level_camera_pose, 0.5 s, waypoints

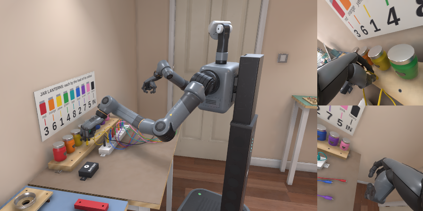R -60 409 1516, 0 100 0, -83 0 55, 8, tips 17 29 107, 25 63 109, 6 44 75, -13 40 66. L -369 547 1076, -11 99 -2, 72 10 69, 0, tips 24 -41 122, 25 -60 123, 6 -35 75, -12 -33 68. Base. Camera 617, 0 31 95, 100 -1 0
R485602629500600500417500555008t500500500i500500500m500500500r500500500 L408637519489599498572510569000t500500500i500500500m500500500r500500500 B500500500

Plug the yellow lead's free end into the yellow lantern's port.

Ri500500499 L408641519489599498571509570000t501493498i500506498
